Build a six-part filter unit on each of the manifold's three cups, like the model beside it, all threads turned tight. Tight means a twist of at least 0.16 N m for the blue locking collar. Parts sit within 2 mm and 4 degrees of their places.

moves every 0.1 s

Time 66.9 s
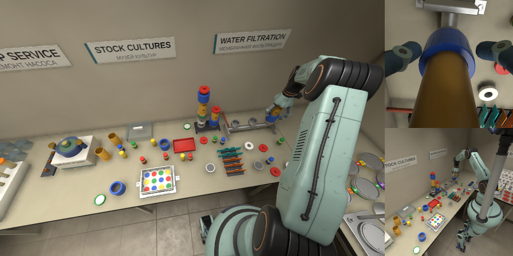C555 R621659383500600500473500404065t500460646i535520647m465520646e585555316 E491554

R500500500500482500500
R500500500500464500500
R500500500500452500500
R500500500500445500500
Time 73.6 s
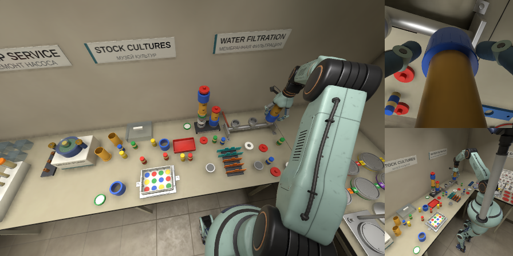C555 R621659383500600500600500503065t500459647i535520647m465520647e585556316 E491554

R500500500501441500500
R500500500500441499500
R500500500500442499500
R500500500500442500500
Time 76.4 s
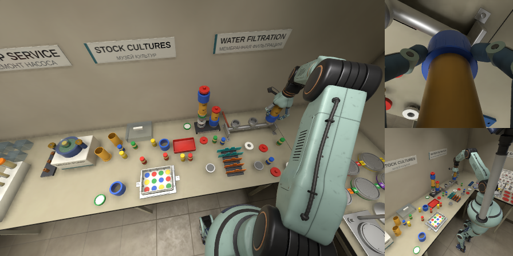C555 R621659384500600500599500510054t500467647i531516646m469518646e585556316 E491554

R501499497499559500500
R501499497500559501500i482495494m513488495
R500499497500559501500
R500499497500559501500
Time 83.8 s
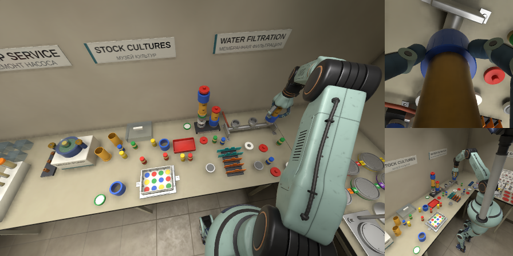C555 R621659384500600500496500400054t500465646i532512646m473522646e585556316 E491554

R499500498500510500500t501517495i472501492m512481494
Rt501516495i471503491m511479493
Rt501516495i471504491m511477493
Rt501513496i479498493m511486495
Rt500504499i493499499m503494499
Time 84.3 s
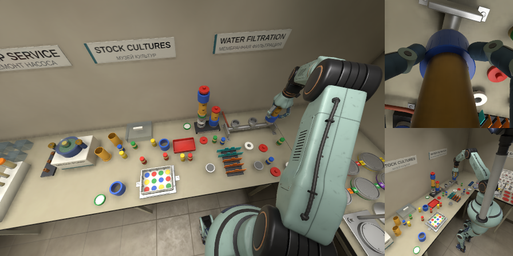C555 R621659384501600500488500401053t500465646i530513646m473523646e585556316 E491554

R498499499t500499500i502499500m499501500
Rt500497500i503500500m497502500
Rt500496500i504502500m495503500
Rt500495500i504507500m494500500
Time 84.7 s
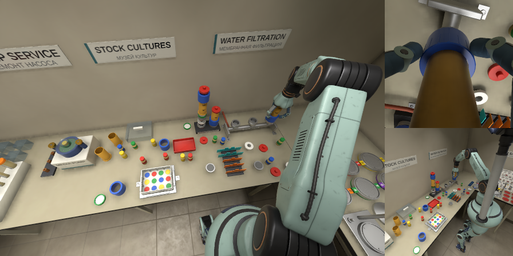C555 R621659384500600500487500401062t500460647i535513646m470525646e585556316 E491554

Ri503508500m494498500
Rt500499500i501506500m496497500
hold
Ri499501500m499498500
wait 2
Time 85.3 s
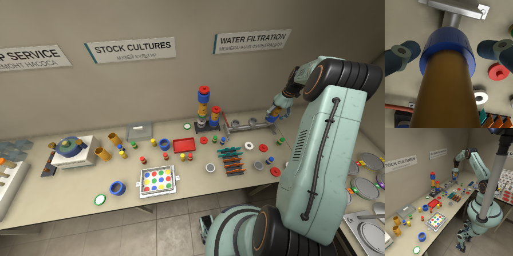C555 R621659384500600500487500401067t500458647i536521647m465521646e585556316 E491554

R500499500
R500493500
R500484500500497500500
R500473500500490500500
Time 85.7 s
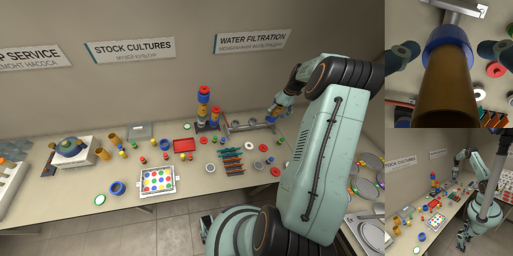C555 R621654383500600500491500400067t500458647i536521647m464521646e585554315 E491554

R500464500500482500500t500505500i496498500m504498500
R500458500500472500500
R500456498500465500500t500501500i499500500m500499500
R499461490499462500500t500505499i493496499m506496499
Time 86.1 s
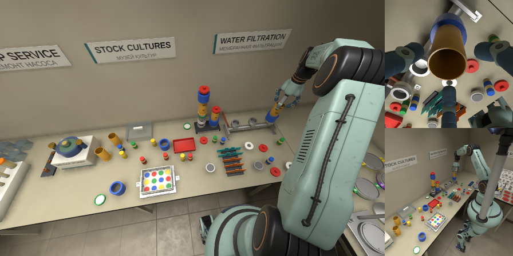C555 R621636383500600500534500406061t500462647i533519647m467519646e583547311 E491554

R498469481499460500500t500501500i499500500m500499500
R498485472500458500500t500507498i491495498m508495498
R498499466500458500500t500499501i501501501m499501501
R498508464500457500500
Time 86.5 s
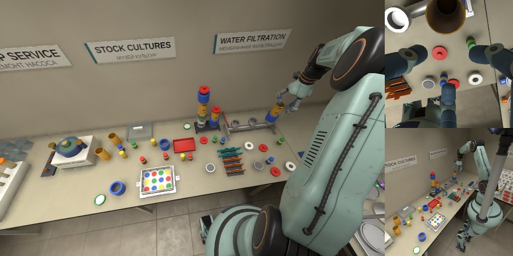C555 R620632370500600500582500443052t500465646i529517646m471517646e580536302 E491554

R497511465500456500500t500497501i504502501
R497512467499457499500
R497514469499457499500
R497516470499456500500
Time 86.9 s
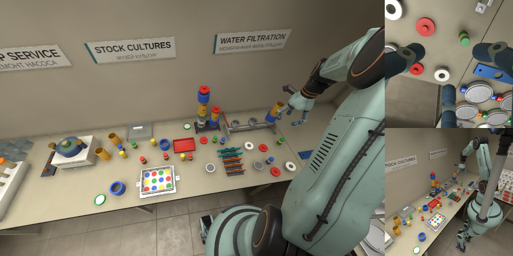C555 R618638356500600500600500505057t500463647i532518647m469518647e578529295 E491554

R498516470500456500500
R498517471500457500500
R498519472499457500500
R498521473499457499500
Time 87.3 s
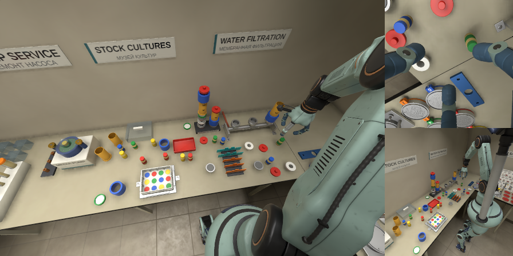C555 R617644345500600500581500558057t500463647i532518647m469518647e578526291 E491554

R498521473500457499500
R498522473500457500500
R498524472499457500500
R498527472499457500500
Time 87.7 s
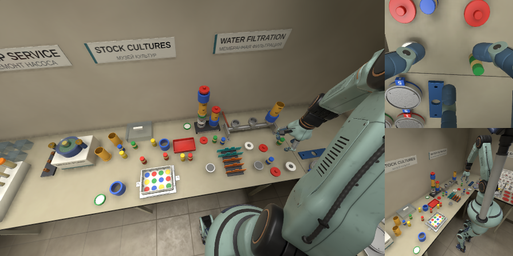C555 R616654333500600500530500595057t500463647i532518647m469518647e580526290 E491554

R497528472500457500500
R498530472500459499500
R498532470500461499500
R498533470499464500500
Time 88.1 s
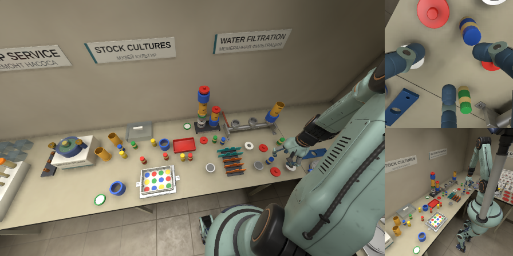C555 R615668321500600501469500595057t500463647i532518647m469518647e585529291 E491554

R498533472499470500500
R498530478500479499500
R498525483500487499500
R499517490499494500500
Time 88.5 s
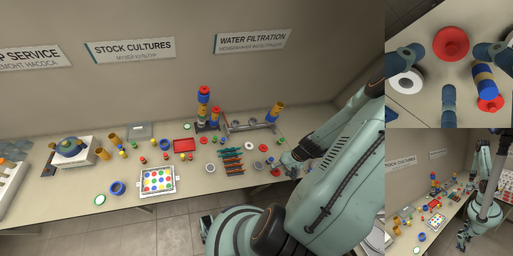C555 R614681311500600500440500580057t500463647i532518647m469518647e592536295 E491554

R500511495499498500500
hold
R500502500
hold
R500500500
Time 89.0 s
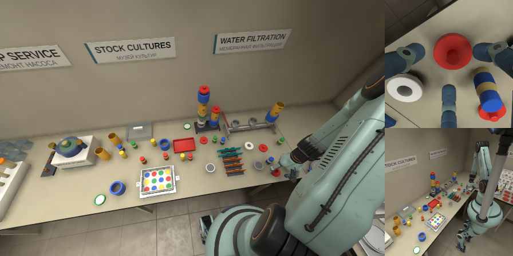C555 R614684310500600499438501579057t500463647i532518647m469518647e594538296 E491554

R499501500
R498507501
R497513502
R497515501
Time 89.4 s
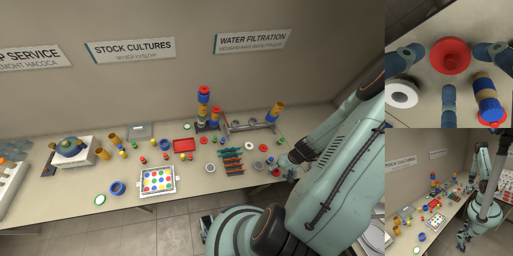C555 R613686310500600499438501579057t500463647i532518647m469518647e595540298 E491554

R499513500t500506500i495497500m505497500
R500510500t500510500
R500506500t500505500
Rt500505500i495497500m505497500
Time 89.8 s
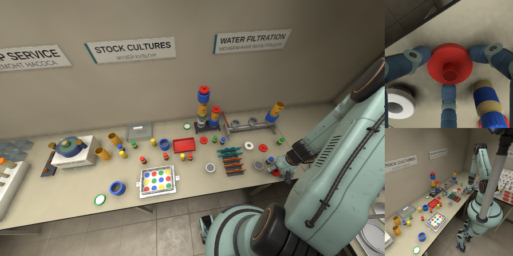C555 R613691310500600500438500579048t500469647i528516647m472516647e596544300 E491554

Rt500502499i496498499m504498499
Rt500506498i492495497m508495497
Rt500509496i488493495m512493495
Rt500509497
Ri489494496
R500500500
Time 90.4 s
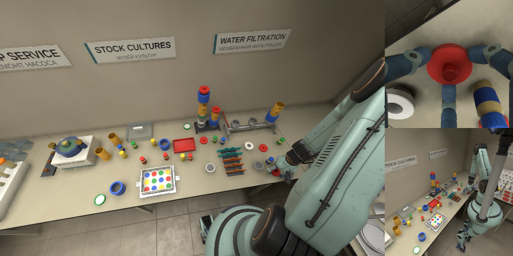C555 R613691310500600500438500579045t500470646i527515646m473516646e596544300 E491554

R500493500
R500484500
R500473500501500500500
R500464502
